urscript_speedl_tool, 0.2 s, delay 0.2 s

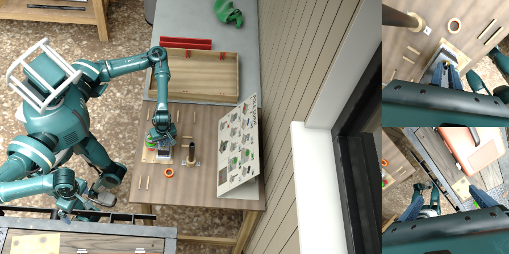R -345 1460 600, 0 100 0, -39 0 -92, 110. L -61 1741 1027, 1 100 1, -94 1 -34, 15. Base. Camera 1871, 3 84 54, 100 -4 0

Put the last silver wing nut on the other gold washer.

speedl(in_tool([0.000, 0.000, 0.000, 0.00, 0.00, 0.00]), a=5) # right
rq_move(0) # right
speedl(in_tool([0.000, 0.000, 0.000, 0.00, 0.00, 0.00]), a=5) # left
rq_move(172) # left
set_base([0.000, 0.000, 0.00])
